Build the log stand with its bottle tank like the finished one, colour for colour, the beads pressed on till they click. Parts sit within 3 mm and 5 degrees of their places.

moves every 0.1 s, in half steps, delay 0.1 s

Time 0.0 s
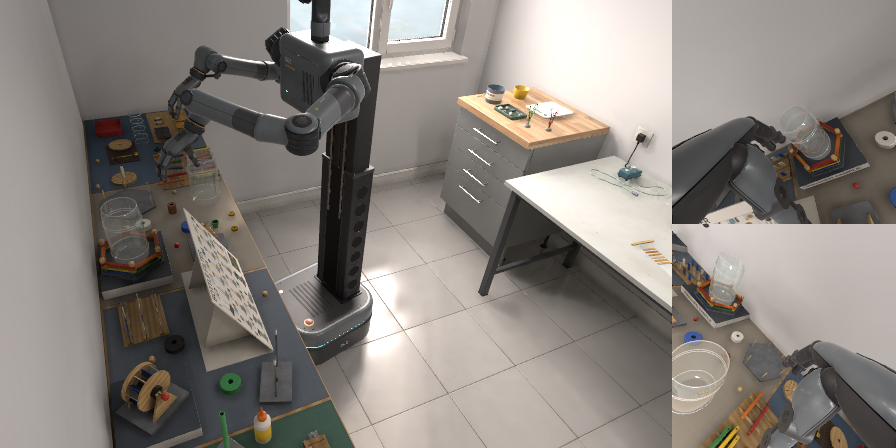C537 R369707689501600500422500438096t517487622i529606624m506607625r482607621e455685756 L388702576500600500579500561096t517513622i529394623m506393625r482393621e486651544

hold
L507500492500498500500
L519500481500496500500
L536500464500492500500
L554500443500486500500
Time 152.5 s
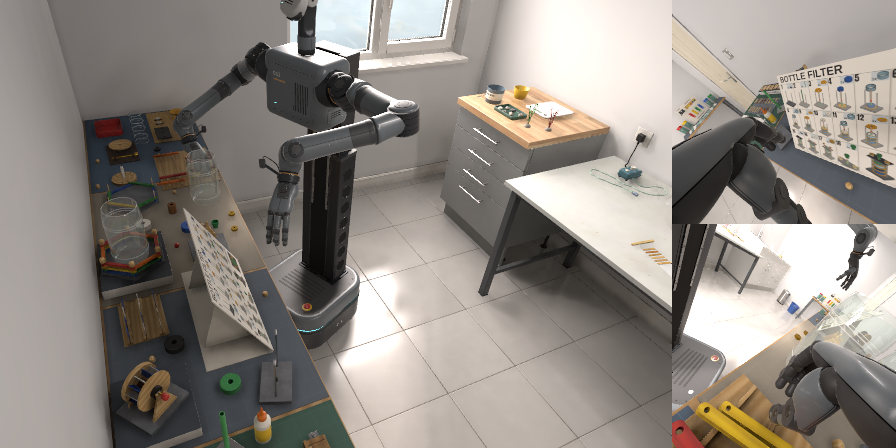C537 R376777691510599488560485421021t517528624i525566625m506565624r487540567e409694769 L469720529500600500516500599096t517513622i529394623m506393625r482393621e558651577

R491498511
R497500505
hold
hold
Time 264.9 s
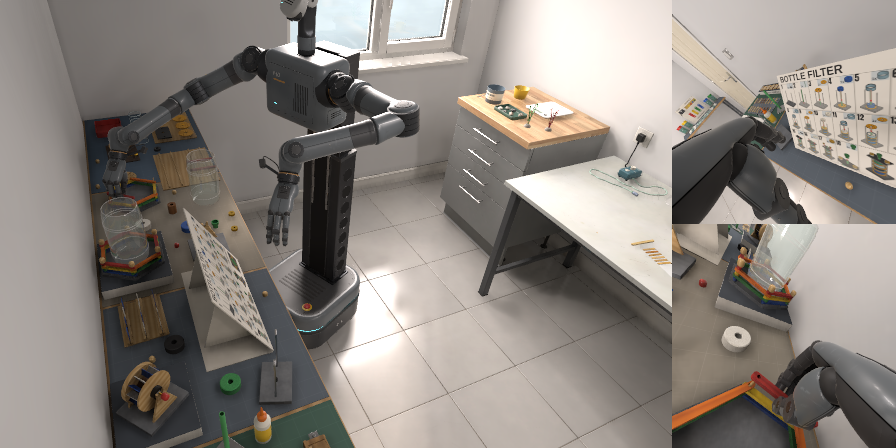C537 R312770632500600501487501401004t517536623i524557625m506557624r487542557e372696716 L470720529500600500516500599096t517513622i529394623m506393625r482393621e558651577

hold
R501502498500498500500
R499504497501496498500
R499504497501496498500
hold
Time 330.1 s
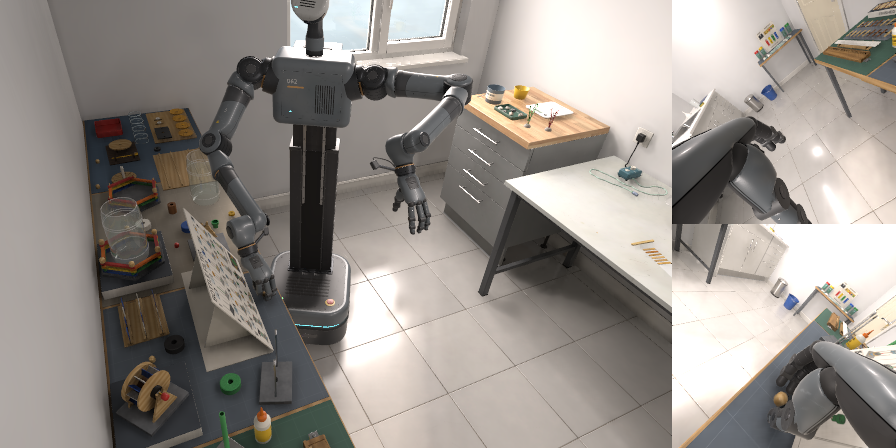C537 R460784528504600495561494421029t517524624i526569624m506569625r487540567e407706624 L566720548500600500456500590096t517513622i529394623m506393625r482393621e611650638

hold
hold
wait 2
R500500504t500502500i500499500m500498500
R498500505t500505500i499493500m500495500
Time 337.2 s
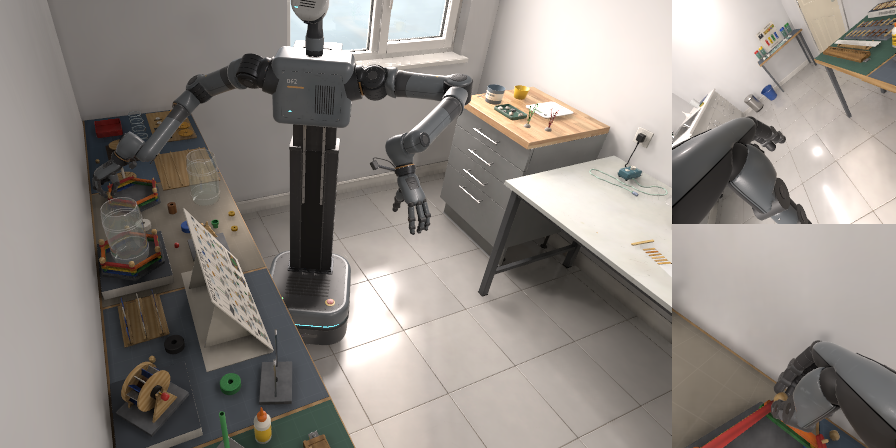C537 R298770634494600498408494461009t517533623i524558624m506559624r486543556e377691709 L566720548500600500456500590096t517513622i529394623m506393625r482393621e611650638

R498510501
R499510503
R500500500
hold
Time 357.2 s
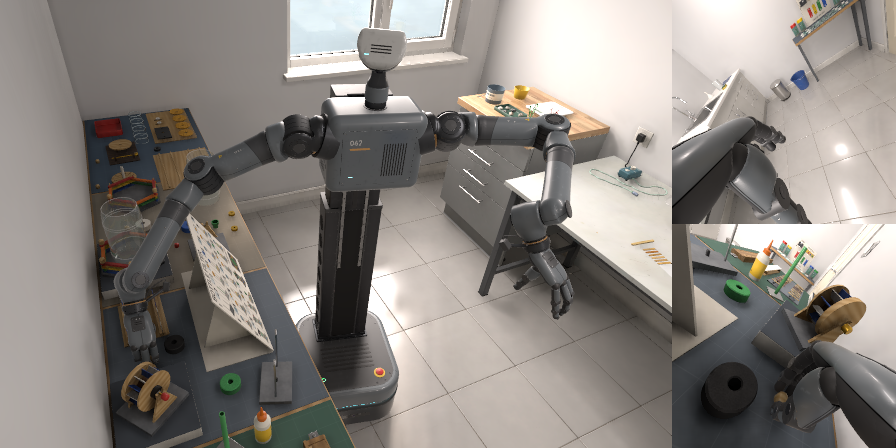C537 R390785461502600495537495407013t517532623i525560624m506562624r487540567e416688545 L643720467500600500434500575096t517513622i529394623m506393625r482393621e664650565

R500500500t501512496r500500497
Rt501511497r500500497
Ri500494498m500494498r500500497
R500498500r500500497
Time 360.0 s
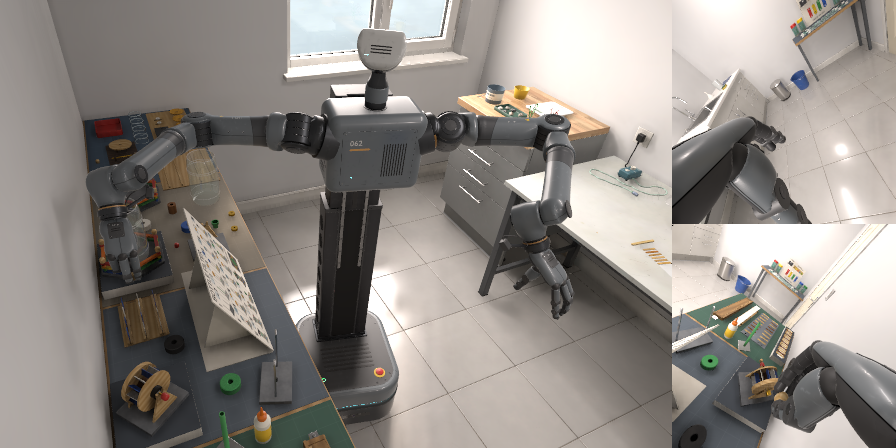C537 R391707462502600495538495408009t517534623i525558624m506560624r486543557e410664568 L643720467500600500434500575096t517513622i529394623m506393625r482393621e664651565

Rt501508498m500496499 B483500521
R500498504t500505498i500497499m500497499 L501498506 B470499537
R503496508t500503499i500498499r500500501 B459498551
Rt500502499i500499500m500498499r500499502 L503494514 B451497561
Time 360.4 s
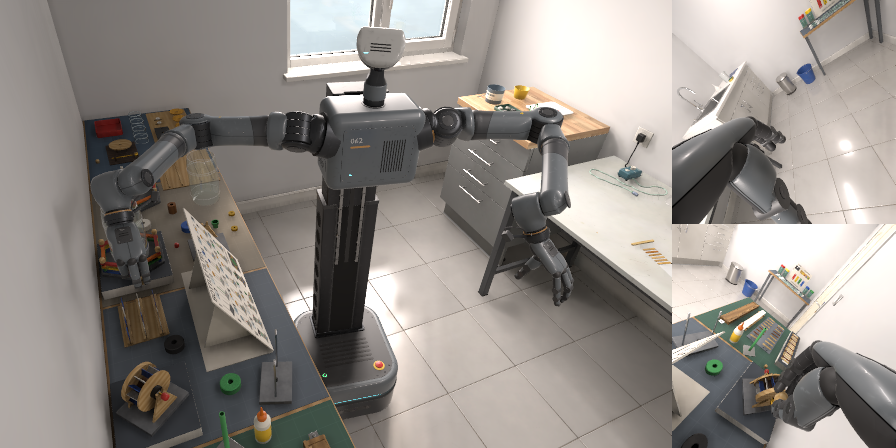C537 R399708459503600496545495411009t517534623i525558624m506560624r486543557e410664568 L650721483500600501429499570096t517513622i529394623m506393625r482393621e663651579

Rr500499503 L502496510 B445497566
Rt501504499 B441496569
R496502498r500499502 B439496571
Rt501503499 L496498499 B441496570
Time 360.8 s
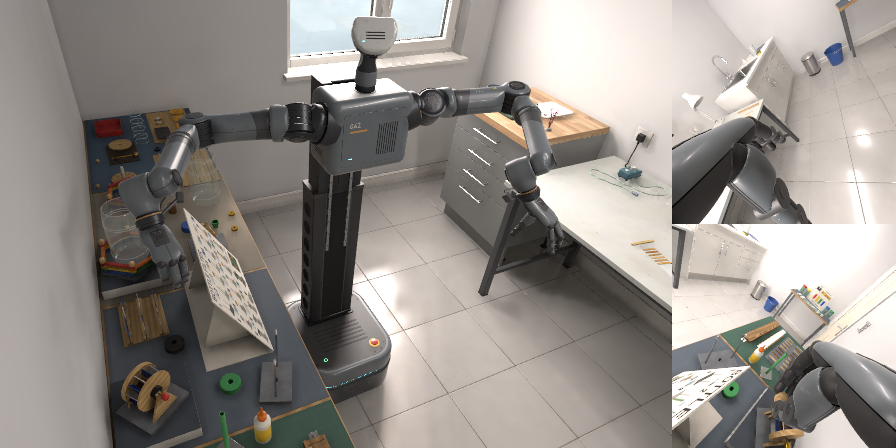C537 R421707459503600496562495422010t517533623i525559625m506560624r487542560e409664566 L661721534500600500416500554096t517513622i529394623m506393625r482393621e655650628

B446497564
B453497556
B462498544
Rt500505499i500498499 L501502492 B472499531
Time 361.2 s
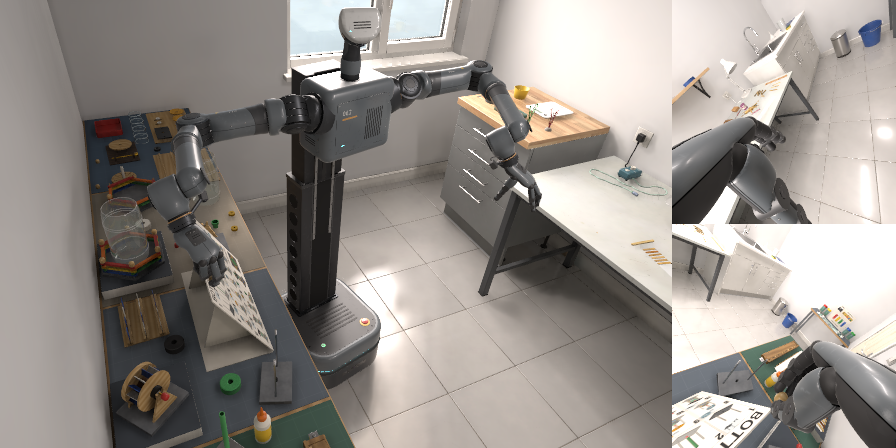C537 R440707462504600496576494435010t517533623i525559625m506560624r487541560e408664564 L661720582500600500407500537096t517513622i529394623m506393625r482393621e637650674

R500506494 B485499516
R498504495r500501499 L500502489 B495500502
Rt500505499m500497499 B496500490
Ri500497499r500501499 B490500479
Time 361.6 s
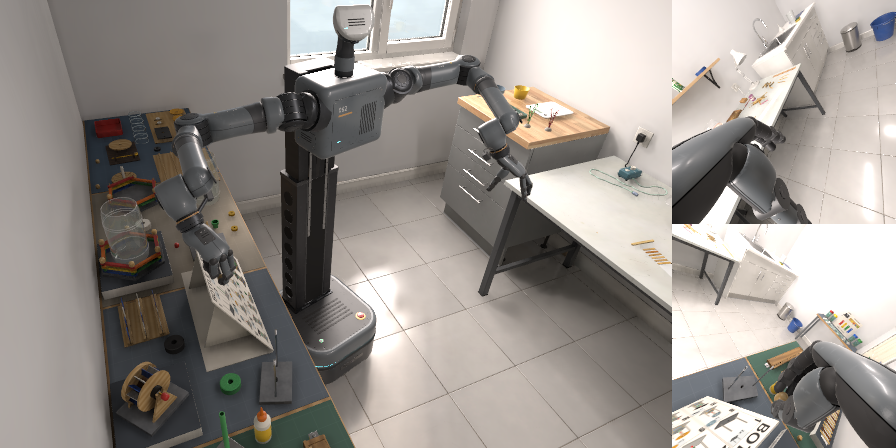C537 R442707464504600497578494438010t517534623i525559624m506560624r487542560e407664565 L659720591500600500406500534096t517513622i529394623m506393625r482393621e629650687

R497500503500502500500 B483500467
R489496511 L493494508 B478500456
R488496510 L492494506 B473501444
Rt500504499i500499500m500498499 B469502435
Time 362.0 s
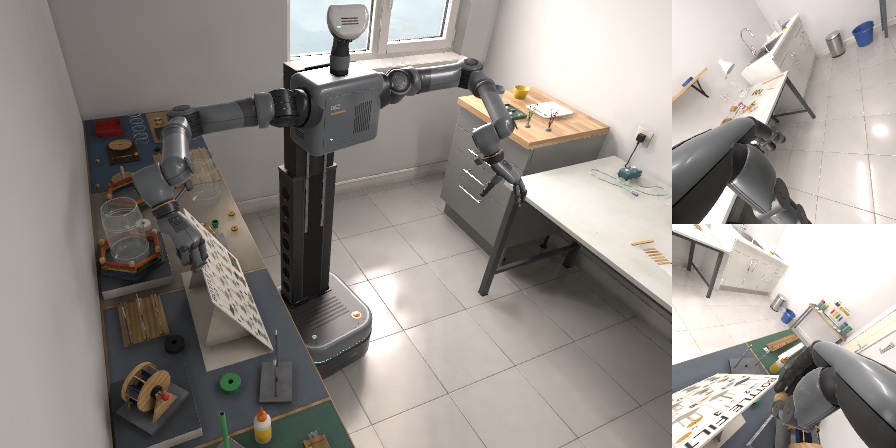C537 R420707477504600497571495430009t517533623i525558624m506560624r487542559e397664579 L649721582500600500410500543096t517513622i529394623m506393625r482393621e629651682

L499500498 B465502428
Rt500503499r500499501 L500500498 B463502425
R499498504 B461503421
B461503418
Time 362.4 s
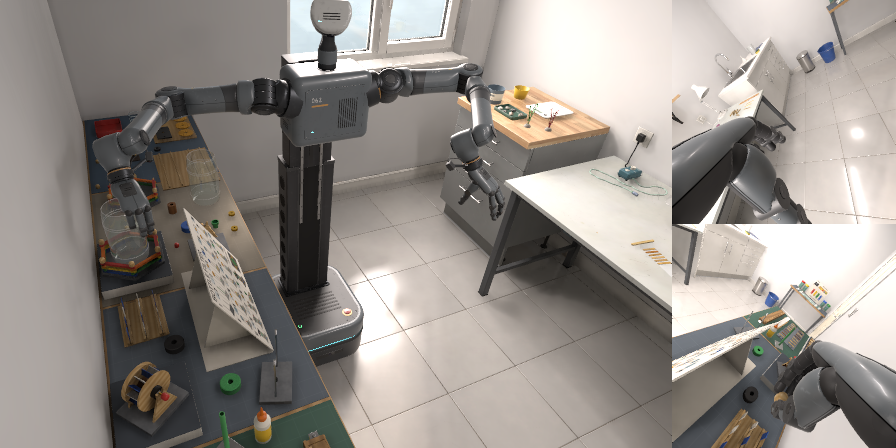C537 R379708511503600496555495416010t517533623i525559625m506560624r487542560e379664614 L625721565500600500421500561096t517513622i529394623m506393625r482393621e626651668

Rr500500501 B460503419
L500500500 B462503423
Rt501504499 B464503427
B467503433
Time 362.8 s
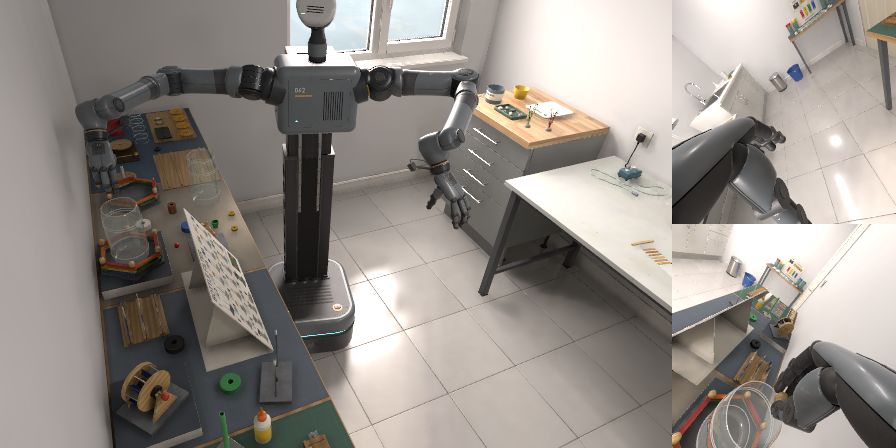C537 R342708560502600495533495406010t517533623i525559625m506560624r487541561e366664660 L594720554500600500437500578096t517513622i529394623m506393625r482393621e620651653

B469502441
Rr500500499 B474502451
R503498497 L502500501 B480502462
L504502499 B485501472
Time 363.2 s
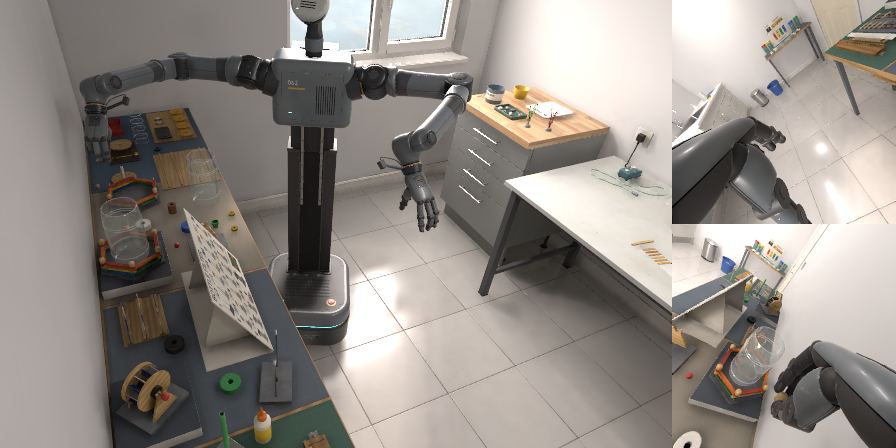C537 R323707600501600494516494402010t517533623i525559625m506560624r487541560e365664696 L570720550500600500452500588096t517513622i529394623m506393625r482393621e613651642

B491501484
R503500492 L505504496
hold
hold
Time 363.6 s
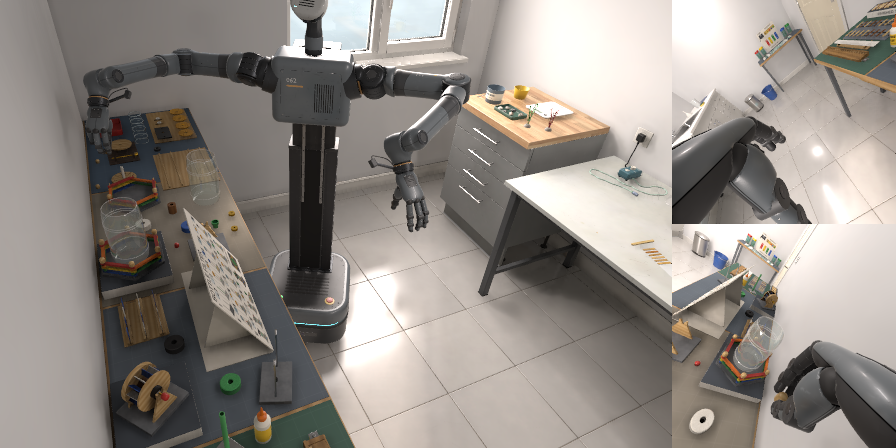C537 R320707609501600494512494401010t517533623i525559625m506560624r487541560e366664707 L565720550500600500455500590096t517513622i529394623m506393625r482393621e610651640

hold
hold
R500500504 B500500500
R500500517500494500500t500505499i500497499
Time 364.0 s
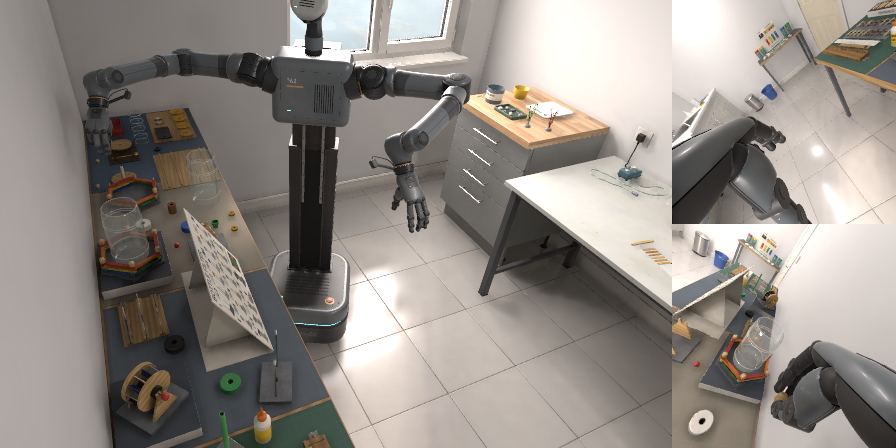C537 R320707609501600495513495401010t517533623i525559625m506560624r487541560e365664707 L566720550500600500455500589096t517513622i529394623m506393625r482393621e610651640

R503500535500488500500m500497499r500500499
R504500565500478500500e515530526
R504504587500470500500t500506499r500501499e521542531
R504518587500472500500t501507498r500501499e522540530
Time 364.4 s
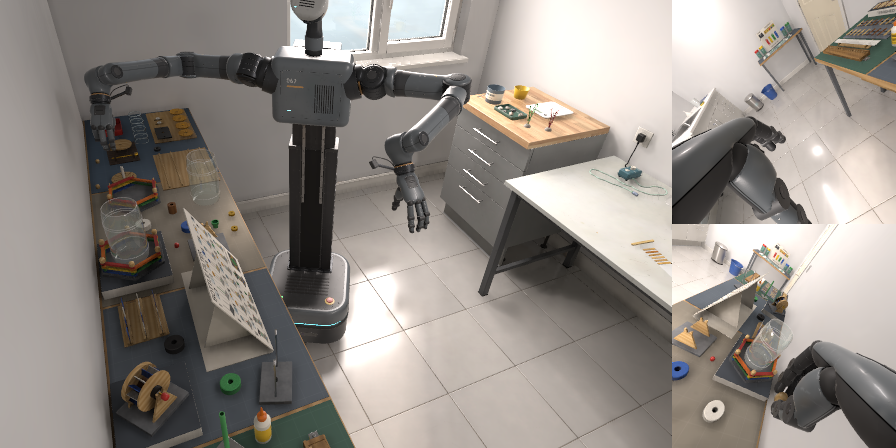C537 R321707619501600495525495403009t517533623i525558624m506560624r487541559e367668710 L566721550500600500455500589096t517513622i529394623m506393625r482393621e610651640

R502536570500476500500i500497499m500496499r500501498e517528521
R501548540t501508498i500496499m500496498
R501554514502494499500
R501554502r500500499
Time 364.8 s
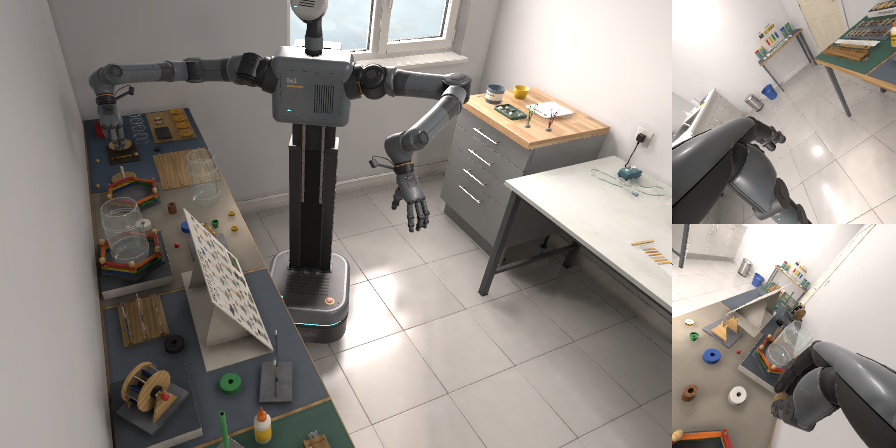C537 R322715632502600494538494408009t517534623i525558624m506560624r486543557e371675716 L566720550500600500455500589096t517513622i529394623m506393625r482393621e610651640

R500552500
R498554501
R500554500
R500552500e503512497
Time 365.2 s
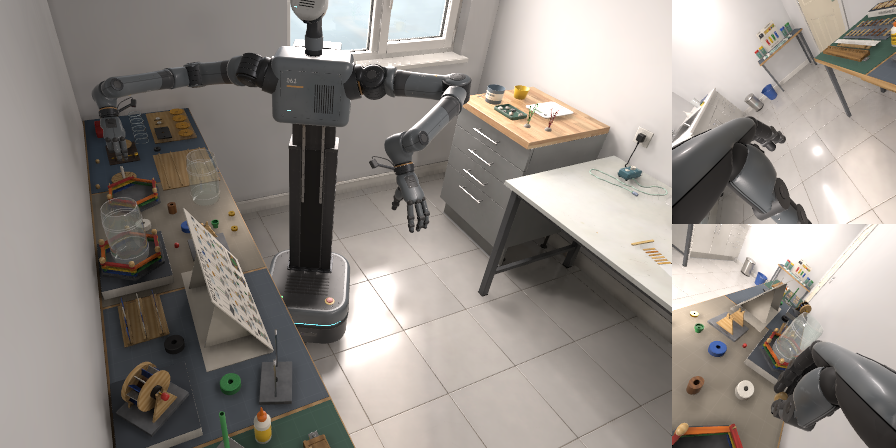C537 R322727631502600495539494408009t517534623i524558625m506560624r486543557e372679715 L566720550500600500455500589096t517513622i529394623m506393625r482393621e610651640

R500552500e500510496
R500552500
R500554500
R500552500
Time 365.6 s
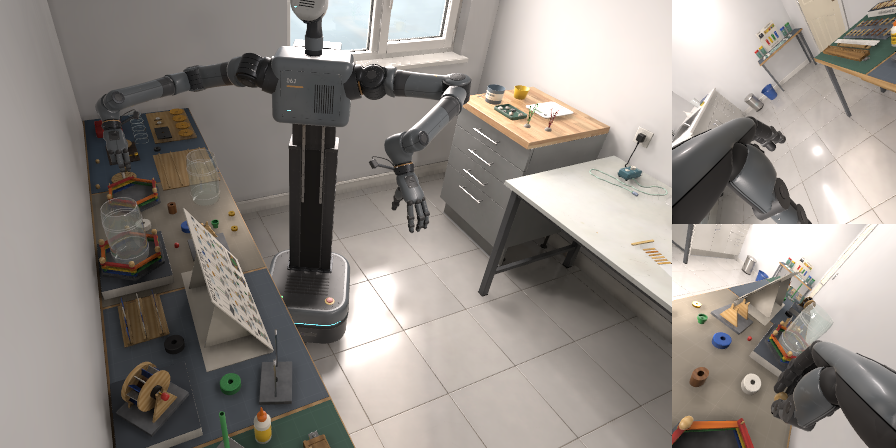C537 R322739631502600495539495408009t517534623i524558625m506560624r486543557e373682714 L566721550500600500455500589096t517513622i529394623m506393625r482393621e610651640

R500552500
R498552501
R500552500
R500552500
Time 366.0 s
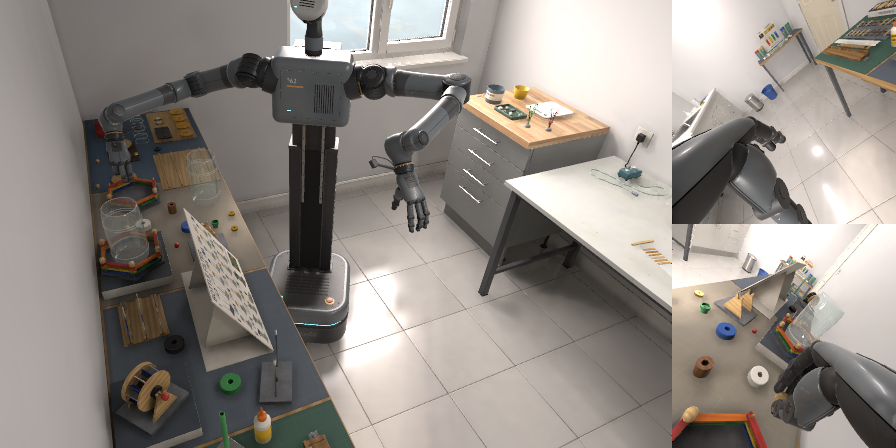C537 R321750631502600495539494408009t517534623i524558625m506560624r486543557e373687711 L566720550500600500455500589096t517513622i529394623m506393625r482393621e610651640

R500554500e501516487
R500554500
R500552500
R500544500
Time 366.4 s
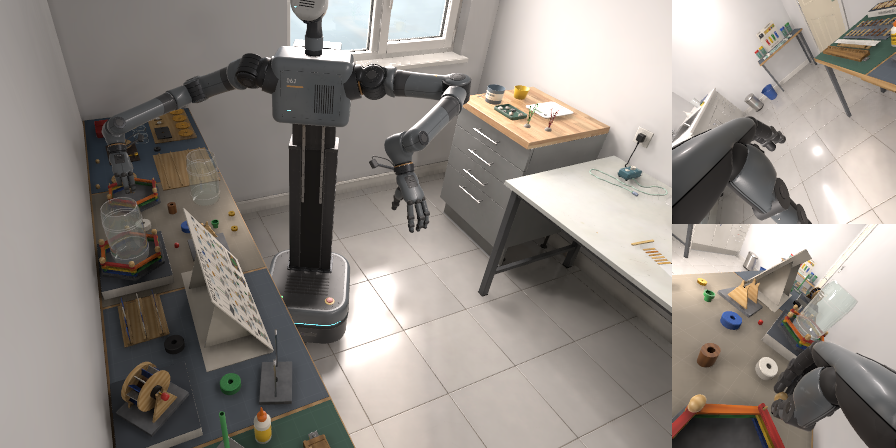C537 R322762631502600495539494408009t517534623i524558625m506560624r486543557e374691708 L566721550500600500455500589096t517513622i529394623m506393625r482393621e610651640

R500534500
R501518502
hold
hold
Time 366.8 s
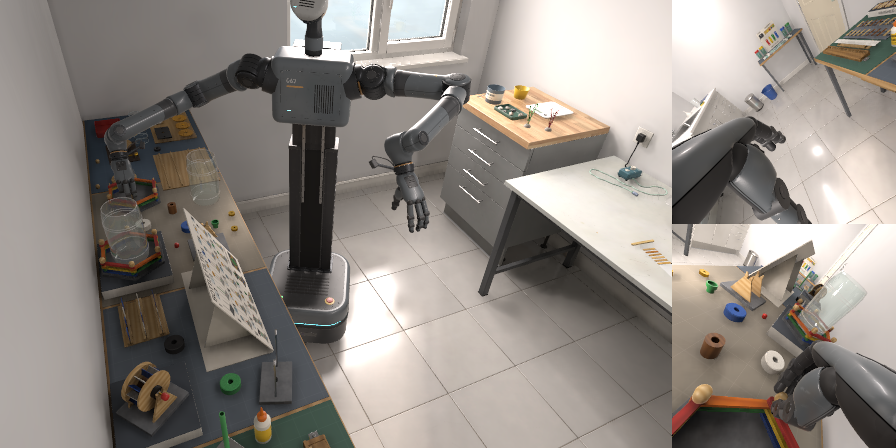C537 R322768631502600495539494408009t517534623i524558625m506560624r486543557e374694705 L566721550500600500455500589096t517513622i529394623m506393625r482393621e610651640

hold
R499500498
R500502496
R502504495
R501508497
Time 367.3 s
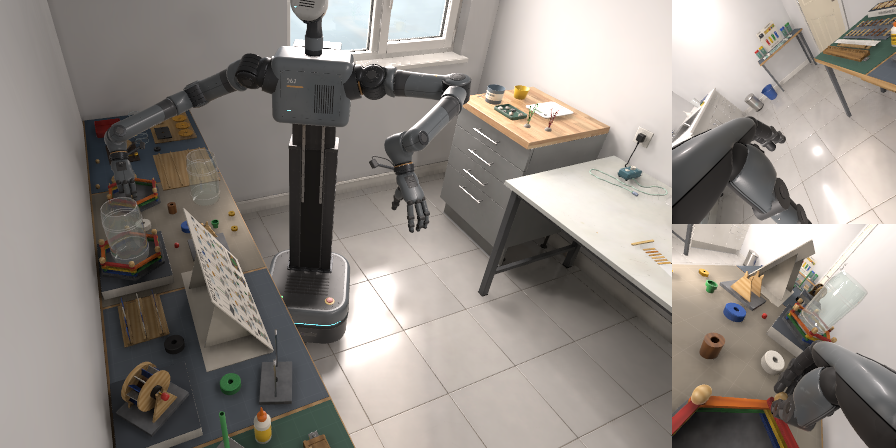C537 R322769631502600495539494408009t517534623i524558625m506560624r486543557e374694705 L566721550500600500455500589096t517513622i529394623m506393625r482393621e610651640

R501510497
R500510500
R500500500
hold
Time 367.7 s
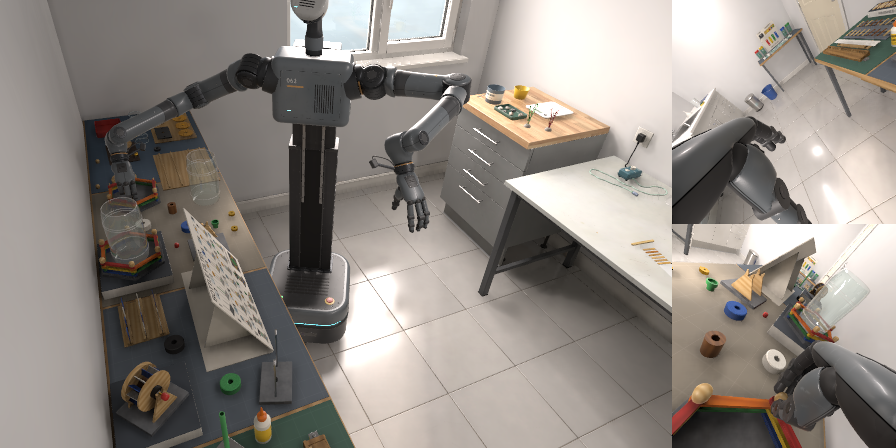C537 R322770631502600495539494408009t517534624i524558625m506560624r486543557e375695704 L566720550500600500455500589096t517513622i529394623m506393625r482393621e610651640

hold
hold
hold
hold
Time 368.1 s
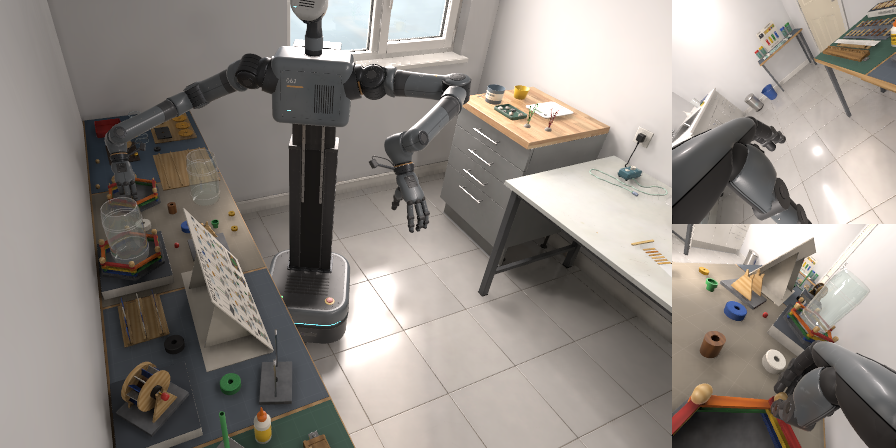C537 R322770631502600495539494408009t517534624i524558625m506560624r486543557e375695704 L566720550500600500455500589096t517513622i529394623m506393625r482393621e610651640

R499494498
R501490497
R501490497
R499492498
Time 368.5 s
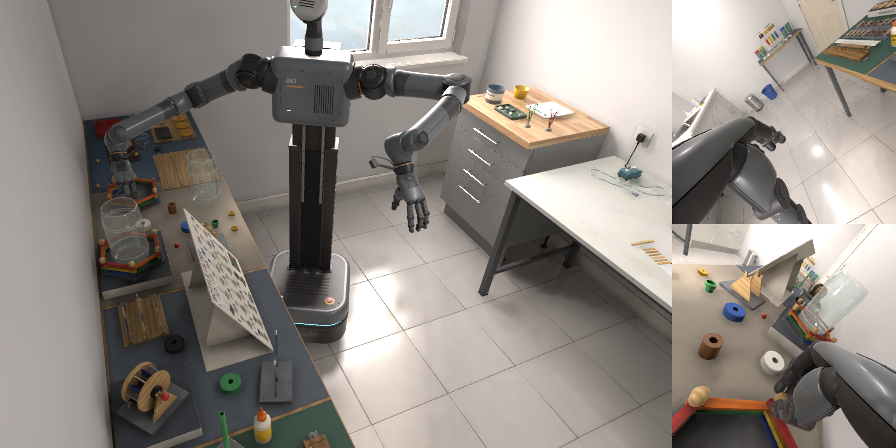C537 R322769630502600495539494408009t517534624i524558625m506560624r486543557e374695705 L566720550500600500455500589096t517513622i529394623m506393625r482393621e610651640

R500494500
hold
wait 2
R500502500
R502508499
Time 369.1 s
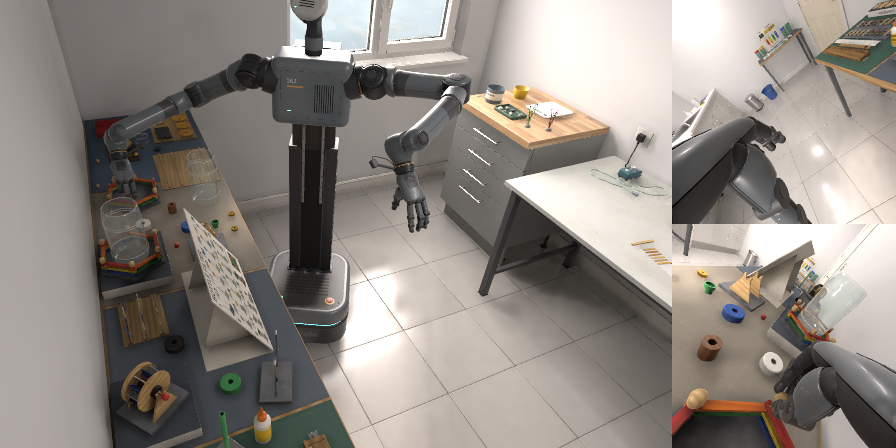C537 R322768630502600495539494408009t517534624i524558625m506560624r486543557e374694705 L566720550500600500455500589096t517513622i529394623m506393625r482393621e610651640

R502510499
R500512500
R500512500
R500498500
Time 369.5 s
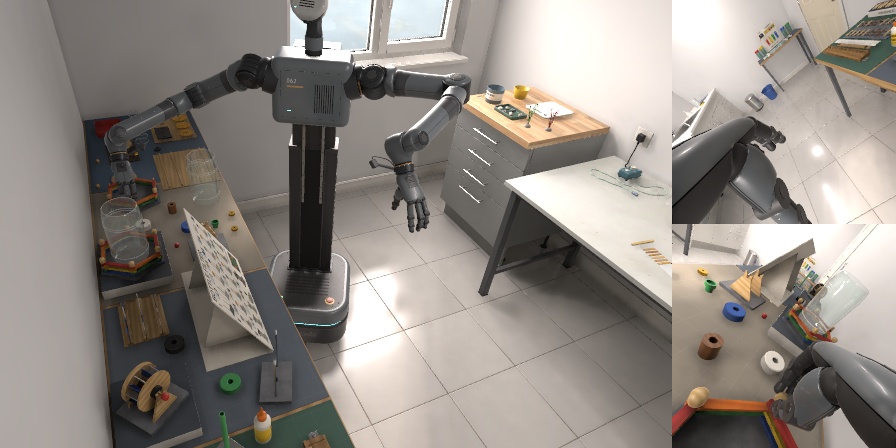C537 R322769630502600495539494408009t517534624i524558625m506560624r486543557e374695704 L566720550500600500455500589096t517513622i529394623m506393625r482393621e610651640

Rm500497500
hold
R500502500
hold
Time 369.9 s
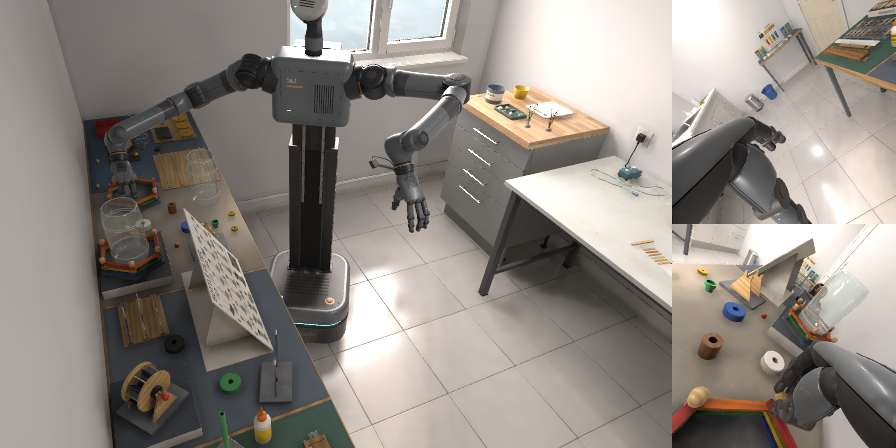C537 R322769630502600495539494408009t517534624i524558625m506560625r486543557e374695704 L565721550500600500455500589096t517513622i529394623m506393625r482393621e610651640

hold
R503494501
R503488501
hold
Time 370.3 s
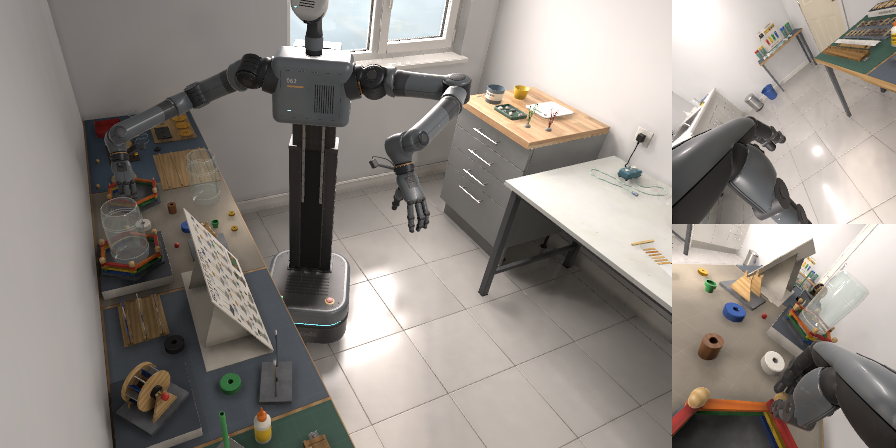C537 R322769630502600495539494408009t517534624i524558625m506560625r486543557e375695705 L566721550500600500455500589096t517513622i529394623m506393625r482393621e610651640

R501496502501500497500
hold
R500500500500500500500
R498502501
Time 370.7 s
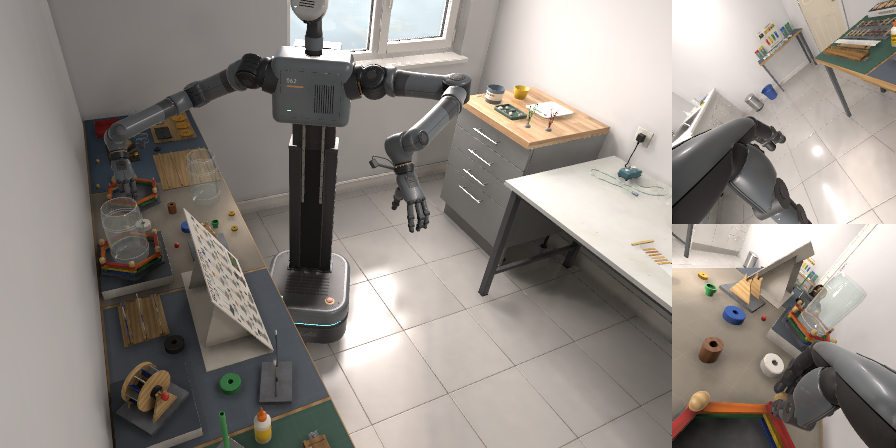C537 R323767630503600495539494408009t517534624i524558625m506560625r486543557e374694705 L566720550500600500455500589096t517513622i529394623m506393625r482393621e610651640

R497504503
R497506503
R499508503
R501510502
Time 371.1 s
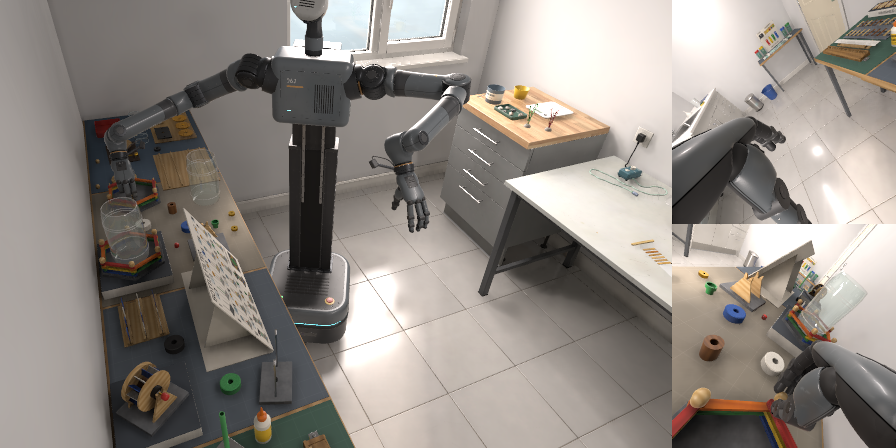C537 R322768631503600495539494408009t517534624i524558625m506560625r486543557e374695705 L566720550500600500455500589096t517513622i529394623m506393625r482393621e610651640

R500512500
R500512500
R500510500
R500508500
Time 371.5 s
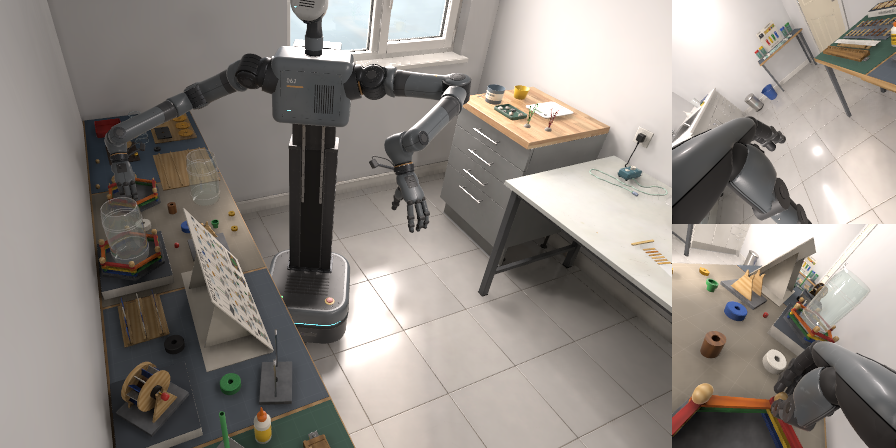C537 R322771631503600495539494408009t517534624i524558625m506560625r486543557e375696704 L566721550500600500455500589096t517513622i529394623m506393625r482393621e610651640

R501506502
R500498500
R500498500
hold
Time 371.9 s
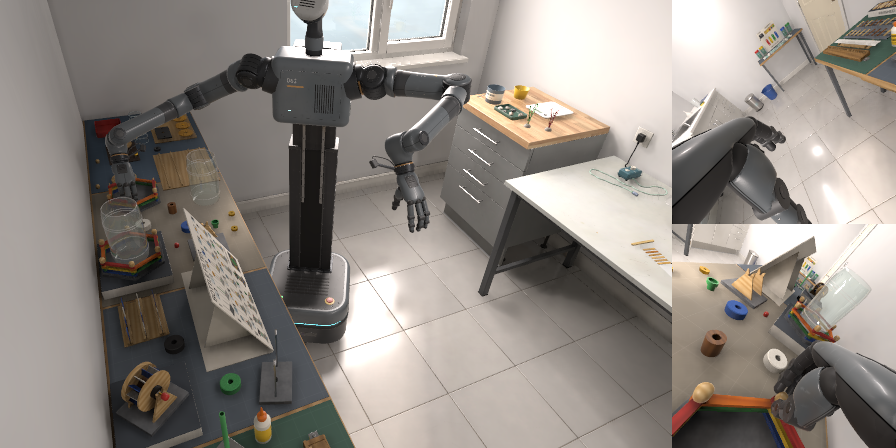C537 R322771631503600495539494408009t517534623i524558625m506560625r486543557e375696703 L566721550500600500455500589096t517513622i529394623m506393625r482393621e610651640

hold
hold
Ri500497499m500496498
Rt500505498i500498499m500497498
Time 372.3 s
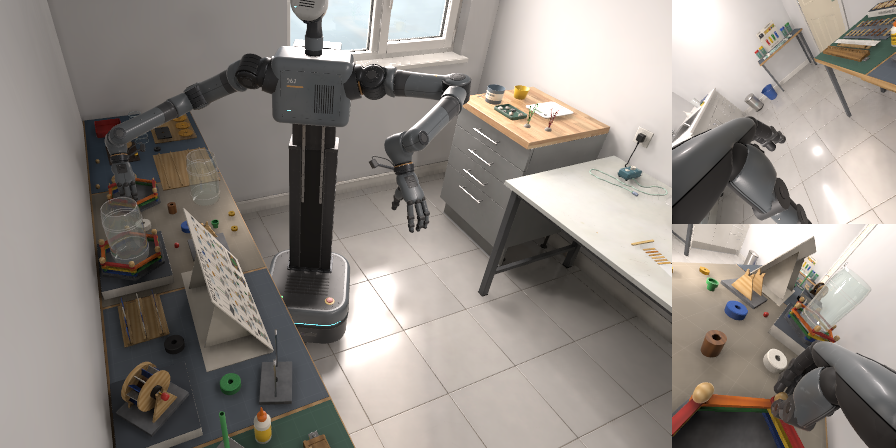C537 R322771631503600495539494408009t517534624i524558625m506560625r486543557e375696704 L566721550500600500455500589096t517513622i529394623m506393625r482393621e610651640

Rt500501500i500499500m500499500
R501500502t500499500i500501500m500501500
Rt500499500i500502500m500502500
Rt500498500i500502500m500502500
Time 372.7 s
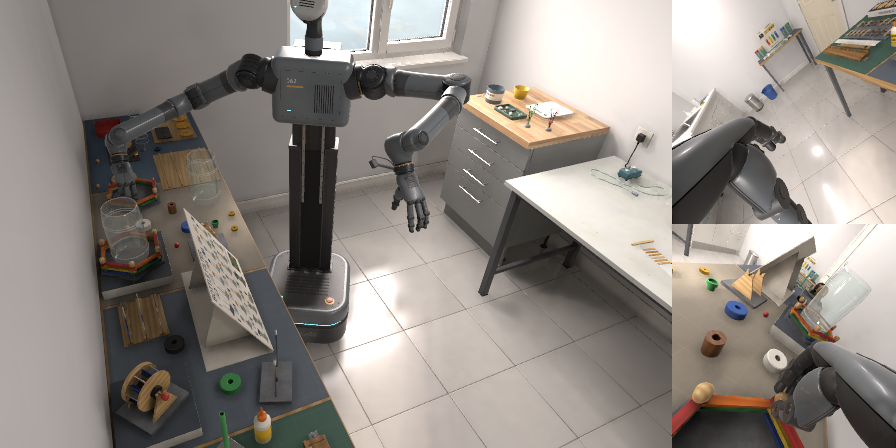C537 R322771631503600495539494408011t516533624i525559625m506561625r486543557e375696704 L566721550500600500455500589096t517513622i529394623m506393625r482393621e610651640

Rt500497500i500503500m500503500
Rt500495500i501506500m500505500r500499503
Rm500504500r500498506
Rm500502500r500498506
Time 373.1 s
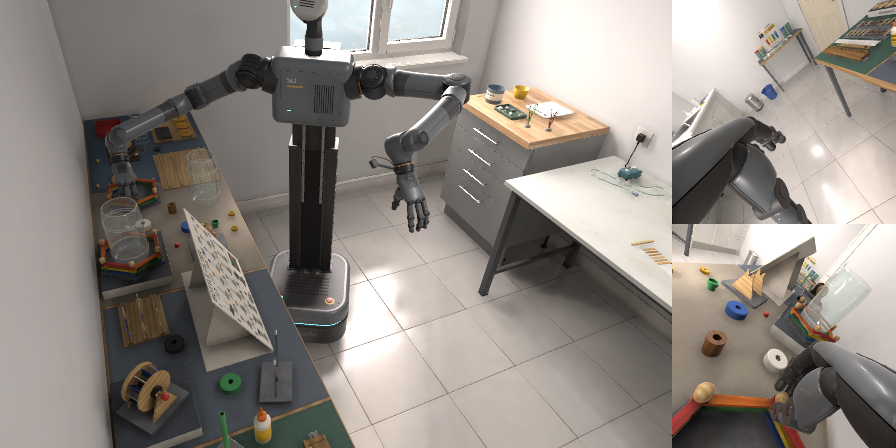C537 R322771631503600495539494408018t516529624i525563625m506564625r487542557e375696704 L566720550500600500455500589096t517513622i529394623m506393625r482393621e610651640

Rr500499506
Rr500500504
Rr500500503
hold
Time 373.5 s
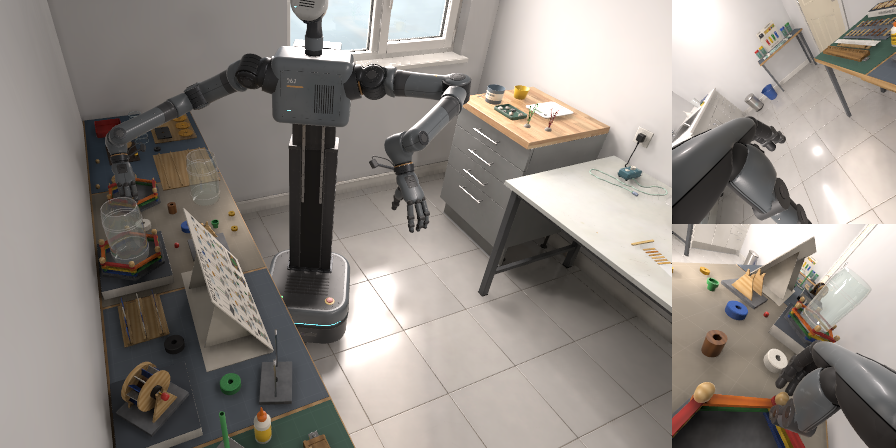C537 R322771631503600495539494408023t516527624i525566625m506567625r487540565e375696704 L566721550500600500455500589096t517513622i529394623m506393625r482393621e610651640

hold
R499492498
R499484498
R501480497
R502480499
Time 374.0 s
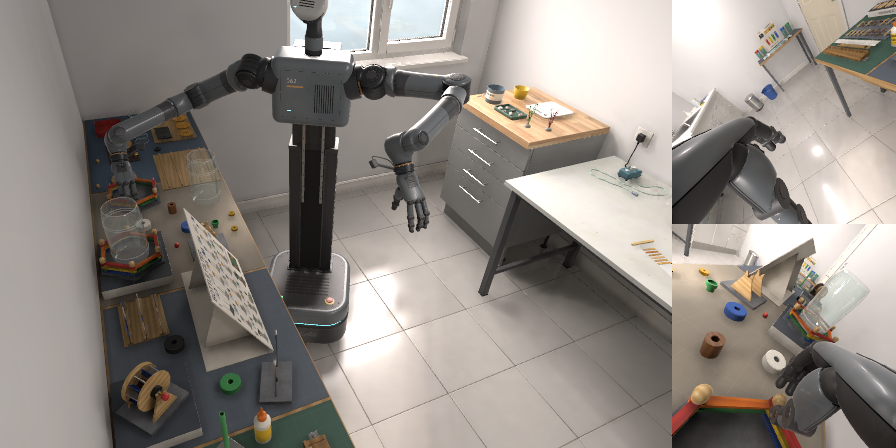C537 R322769631503600495539494408023t516527624i525566625m506567625r487540566e375695704 L566721550500600500455500589096t517513622i529394623m506393625r482393621e610651640

hold
R500496500
hold
hold
Rt501505500i500495500m500495500
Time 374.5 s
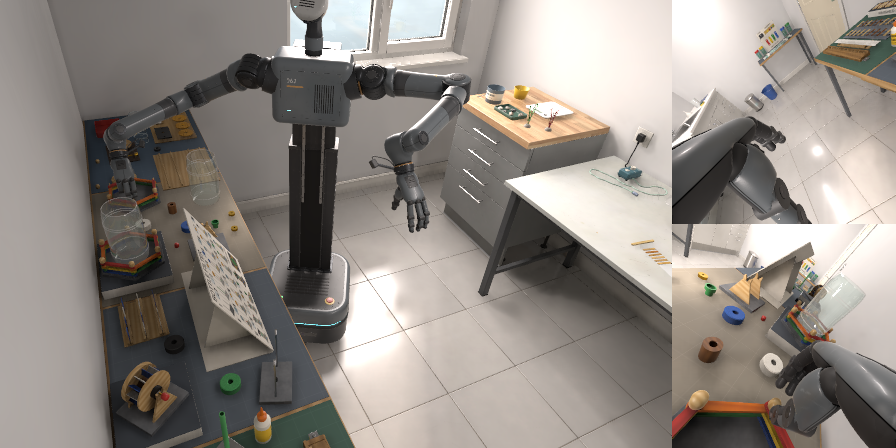C537 R322767630503600495539494408023t516527624i525566625m506567625r487540566e375694705 L566721550500600500455500589096t517513622i529394623m506393625r482393621e610651640

hold
Rt500505500i500495500m500494500
Rt500504500i500495500m500494500
Rt500504500i500495500m500494500
